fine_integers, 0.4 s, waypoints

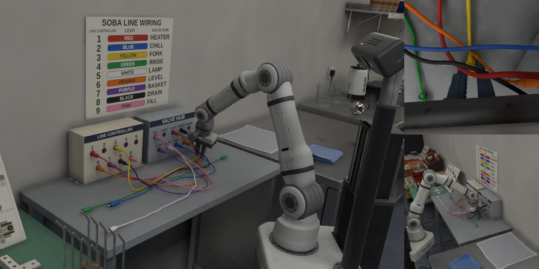R 385 -454 19, 3 -35 -93, 89 -41 18, 12. Base. Camera 436 1271 681, -3 -95 -32, -100 0 9
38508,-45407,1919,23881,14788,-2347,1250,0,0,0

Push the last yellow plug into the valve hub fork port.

38303,-45206,3350,23371,15674,-2338,0,-1,-7,5
